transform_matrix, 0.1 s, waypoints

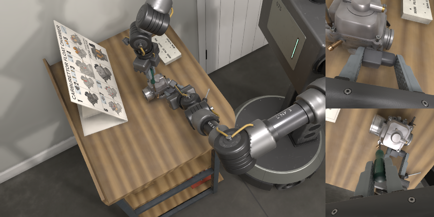R 595 -86 992, 0 0 -100, -65 -76 0, 18. L 523 -86 834, 20 -79 -58, -97 -24 0, 50. Base. Camera 623 654 1989, -3 -50 -86, -96 26 -12
right matrix: 0.761 -0.649 -0.003 0.595 -0.649 -0.761 0.005 -0.086 -0.005 -0.002 -1.000 0.992; gripper: 0.018
left matrix: 0.140 -0.971 0.195 0.523 -0.559 -0.240 -0.794 -0.086 0.817 0.002 -0.576 0.834; gripper: 0.050
base: 0.000 0.000 0.000

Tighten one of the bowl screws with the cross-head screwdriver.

right matrix: 0.998 0.057 0.003 0.595 0.057 -0.998 0.003 -0.086 0.004 -0.003 -1.000 0.992; gripper: 0.001
left matrix: 0.132 -0.973 0.188 0.524 -0.554 -0.230 -0.800 -0.086 0.822 0.001 -0.569 0.834; gripper: 0.041
